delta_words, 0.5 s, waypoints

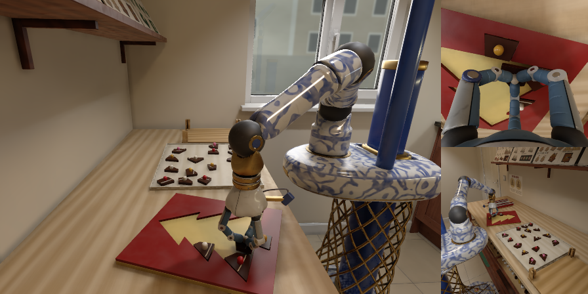R 66 402 508, 4 100 2, -56 4 -83, 9, tips 0 -12 132, 11 6 132, -11 7 132. Base. Camera 435, 1 32 95, 100 -2 0

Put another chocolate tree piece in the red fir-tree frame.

R right 2 down 10 near 2 tipaway 0 close 9t500503498i496497497m505498497 B500500500
